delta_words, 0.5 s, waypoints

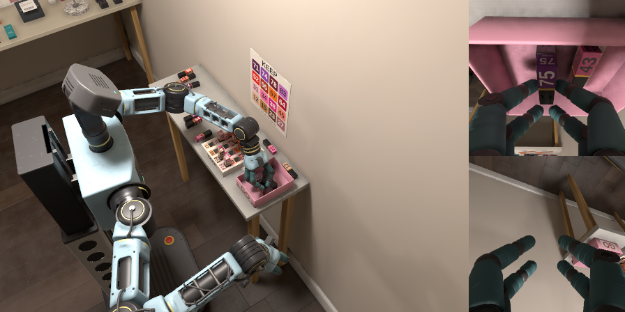R 60 1042 471, 28 88 37, -80 0 60, 27, tips 19 -22 131, 19 21 131, -19 21 131, -19 -21 131. L 53 1178 810, 24 89 -39, 85 0 53, 16, tips 19 16 131, 19 -17 131, -19 -12 130, -19 10 129. Base. Camera 1228, -3 78 62, 100 4 0

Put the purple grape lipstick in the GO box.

R right 0 open 1t500500500i500500500m500500500r500500500 L right 0 open 8t500505500i500495500m500495500r500505500
